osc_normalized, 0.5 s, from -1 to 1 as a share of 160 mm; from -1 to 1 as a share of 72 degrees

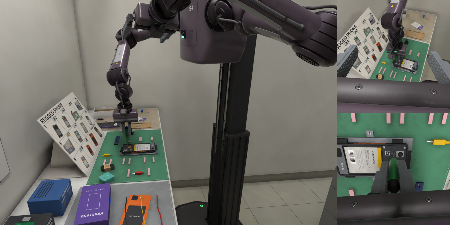R 396 -109 105, 0 0 -100, 99 -12 0, 14. L 353 174 557, 15 -88 -45, -99 -11 -13, 110. Base. Camera 504 862 562, -30 -89 -34, -95 32 0

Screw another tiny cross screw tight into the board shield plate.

[-0.001, 0.000, 0.053, 0.000, 0.000, 0.000, 1.00, -0.010, 0.007, -0.034, -0.006, 0.011, 0.007, -1.00, 0.000, 0.000, 0.000]
